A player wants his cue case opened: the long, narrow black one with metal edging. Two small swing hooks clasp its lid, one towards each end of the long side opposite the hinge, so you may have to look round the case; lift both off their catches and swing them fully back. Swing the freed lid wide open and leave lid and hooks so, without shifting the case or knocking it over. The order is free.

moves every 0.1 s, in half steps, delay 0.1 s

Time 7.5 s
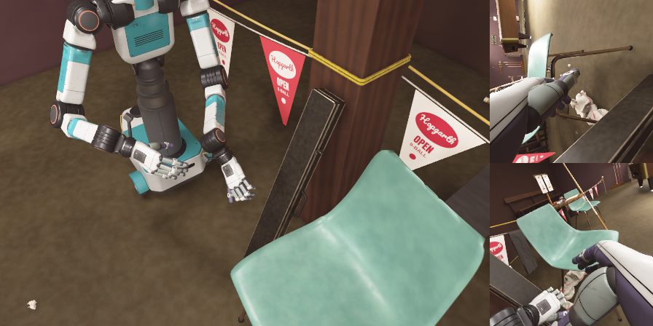C545 R443716475575549544551498414093t515490622i521603619m504605623r487605619l472601598e337717530 L498774490565575513496486599000t565404580i524411610m505407616r486413611l467423596e465722589

R502542501e495542496 L500542500e499550502
R500540500e496540495 L500540500e500550503
R499540502e495540496 L500540500e502550501
R500538500e496540495 L500538500e502550501
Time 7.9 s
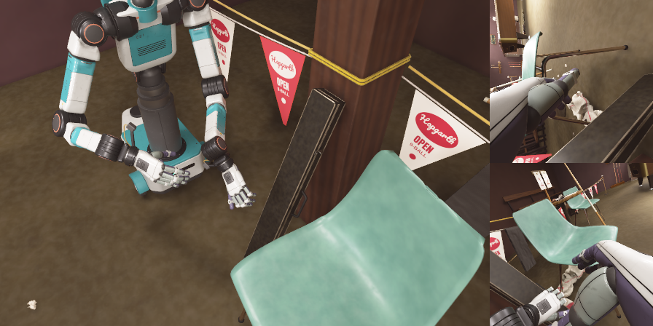C545 R443724476575549544551498414093t515490622i521603619m504605623r487605619l472601598e337724529 L497782490565575513496486599000t565404580i524411610m505407616r486413611l467423596e465730589

R500540500e496540495 L500538500e499550502
R500538500e496540495 L500540500e499550502
R499538502e496540495 L499540502e499550502
R500538500e496540495 L500538500e499548502
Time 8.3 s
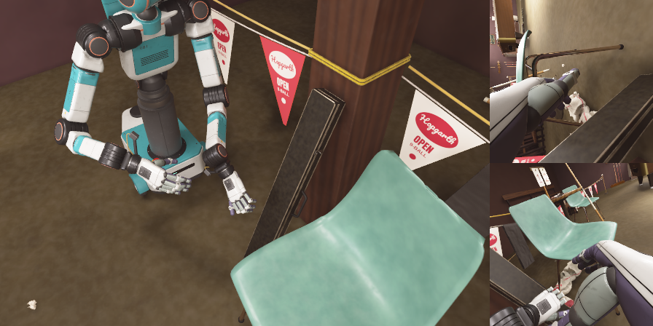C545 R443735476575549544551498414093t515490622i521603619m504605623r487605619l472601598e335735528 L497793490565575513496486599000t565404580i524411610m505407616r486413611l467423596e465744589

R500538500e495538494 L500538500e500548500
R500540500e495538494 L500538500e500548500
R499538502e494538495 L500538500e499548502
R499536502e494538495 L500538500e497548500
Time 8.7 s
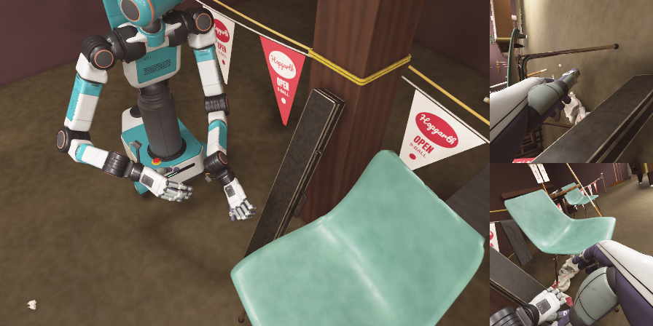C545 R443744476575549544551498414093t515490622i521603619m504605623r487605619l472601598e334744527 L497802490565575513496486599000t565404580i524411610m505407616r486413611l467423596e465755589

R500538500e495538494 L500538500e497548500
R502538501e495538494 L500538500e499548502
R502534501e496536492 L503532500498500499500e497548500
R501530498e494534491 L503528500e496548502
